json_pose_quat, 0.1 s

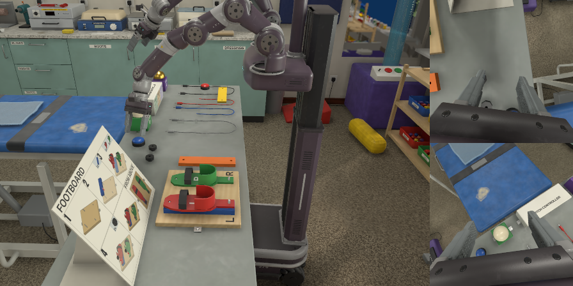R 625 -60 1193, 59 -22 -78, -35 -94 0, 91. L 566 272 935, 13 39 -91, 97 -25 3, 57. Base. Camera 135 1468 1571, 8 -87 -49, -100 -10 0
{"right": {"position": [0.625, -0.060, 1.193], "rotation": [0.059, 0.928, -0.170, 0.327], "gripper": 0.091}, "left": {"position": [0.566, 0.272, 0.935], "rotation": [0.119, -0.770, -0.601, -0.175], "gripper": 0.057}, "base": [0.000, 0.000, 0.000]}

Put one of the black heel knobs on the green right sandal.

{"right": {"position": [0.625, -0.059, 1.193]}, "left": {"position": [0.546, 0.271, 0.925], "rotation": [0.087, -0.661, -0.738, -0.107]}}
